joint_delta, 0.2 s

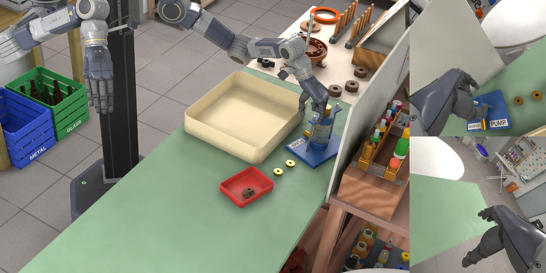R joints 17 99 -61 77 60 -100 52, 573 -56 394, 0 0 -100, 100 0 0, 96, tips 15 -12 123, 21 106 124, 4 106 125, -13 107 122, -28 104 102. L joints 71 60 -46 73 32 -81 18, 495 606 189, 0 0 -100, -75 -66 0, 26, tips 15 -18 124, 15 -76 126, 6 -43 74, -10 -40 65, -22 -39 59. Torso joints 593. Base. Camera 1816 -83 1268, -75 19 -64, 21 98 5

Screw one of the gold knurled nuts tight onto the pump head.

Rt500500500 L464474484528476499533501t500500500i500500500m500500500r500500501l500500500 B500500500
